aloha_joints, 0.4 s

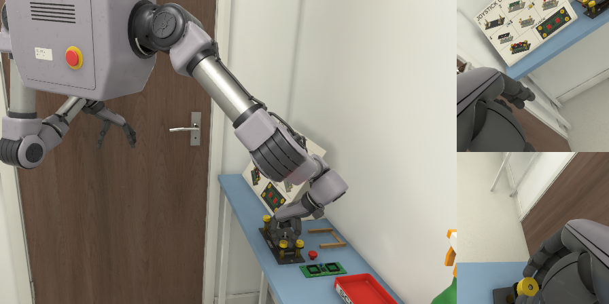R joints -19 51 88 90 -75 -104, 252 -468 866, 0 0 -100, 1 100 0, 21, tips 16 29 124, 22 64 125, 5 66 125, -12 43 55, -28 39 51. L joints -17 -2 139 25 -94 -39, 320 190 1019, 0 0 -100, -70 72 0, 96, tips 15 12 123, 26 -105 124, 5 -106 125, -16 -106 122, -40 -102 103. Torso joints 615. Base. Camera -721 -684 1484, 87 37 -34, 41 -91 6
[-0.303, -0.027, 2.430, 0.432, -1.645, -0.673, 1.00, 0.015, 0.012, 0.123, 0.026, -0.105, 0.124, 0.005, -0.106, 0.125, -0.016, -0.106, 0.122, -0.040, -0.102, 0.103, -0.327, 0.892, 1.529, 1.574, -1.308, -1.809, 0.22, 0.016, 0.029, 0.124, 0.022, 0.064, 0.125, 0.005, 0.066, 0.125, -0.012, 0.043, 0.055, -0.028, 0.039, 0.051, 0.615, 0.000, 0.000, 0.000]

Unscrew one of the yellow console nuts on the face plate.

[-0.302, -0.026, 2.430, 0.432, -1.645, -0.672, 1.00, 0.015, 0.012, 0.123, 0.026, -0.105, 0.124, 0.005, -0.106, 0.125, -0.016, -0.106, 0.122, -0.040, -0.102, 0.103, -0.677, 1.035, 1.738, 1.644, -0.550, -1.141, 0.28, 0.015, 0.026, 0.123, 0.022, 0.068, 0.124, 0.005, 0.068, 0.125, -0.012, 0.042, 0.056, -0.028, 0.039, 0.051, 0.615, 0.000, 0.000, 0.000]
